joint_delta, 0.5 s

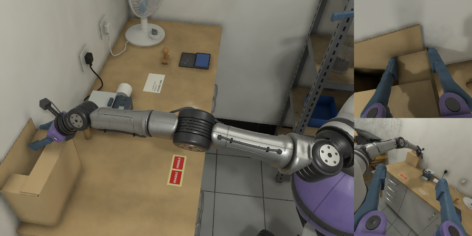R joints 59 37 0 140 -74 69 14, 282 -114 428, 18 98 -7, 98 -18 4, 100. L joints -66 133 10 31 -46 26 23, 638 809 179, 57 57 -59, 71 -70 0, 59. Torso joints 179. Camera -149 852 965, 56 -40 -72, -58 -81 1

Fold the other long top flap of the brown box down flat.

L621518354667436429632496
